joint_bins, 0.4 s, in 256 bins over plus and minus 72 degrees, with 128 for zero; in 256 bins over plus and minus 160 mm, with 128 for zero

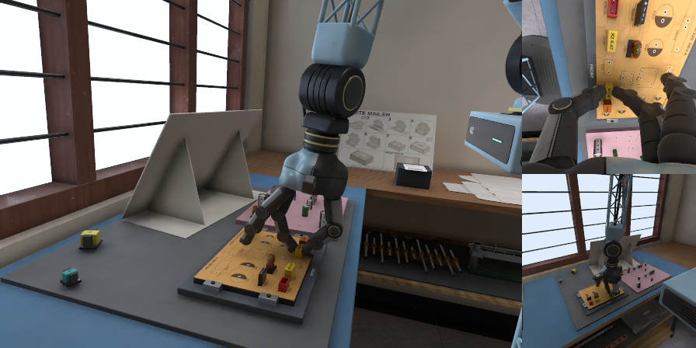R joints -32 37 -1 134 -32 4 61, 470 238 62, 10 1 -99, 99 5 10, 8, tips 0 -16 176, 30 95 176, 0 14 178, -30 95 176. Torso joints 597. Base. Camera 346 827 330, 33 -92 -23, -94 -35 6

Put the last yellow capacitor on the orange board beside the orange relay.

128 128 128 128 128 128 128 34 128 120 129 128 137 124 128 137 130 128 137 123 128 128 128 128
